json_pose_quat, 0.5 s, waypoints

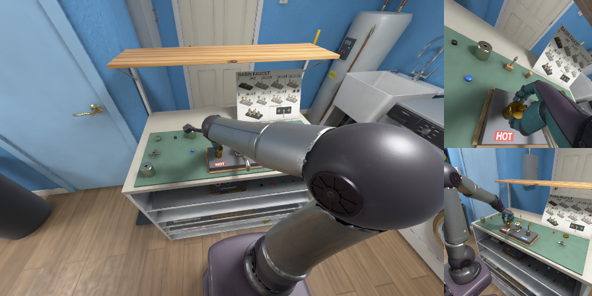R 487 101 94, -1 0 -100, 95 -31 -1, 33, tips 15 24 124, 25 71 125, 7 72 125, -10 43 56, -22 42 51. Base. Head -7 46. Camera 21 144 580, 69 -9 -72, -13 -99 0
{"arm": {"position": [0.487, 0.101, 0.094], "rotation": [0.002, -0.809, -0.588, 0.001], "gripper": 0.033, "thumb": [0.015, 0.024, 0.124], "index": [0.025, 0.071, 0.125], "middle": [0.007, 0.072, 0.125], "ring": [-0.010, 0.043, 0.056], "little": [-0.022, 0.042, 0.051]}, "base": [0.000, 0.000, 0.000], "head": [-0.130, 0.800]}

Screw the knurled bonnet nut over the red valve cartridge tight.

{"arm": {"position": [0.489, 0.099, 0.094], "rotation": [0.001, -0.999, -0.049, 0.001], "gripper": 0.018, "thumb": [0.018, 0.050, 0.116], "index": [0.022, 0.057, 0.122], "middle": [0.006, 0.058, 0.121], "little": [-0.021, 0.042, 0.051]}}
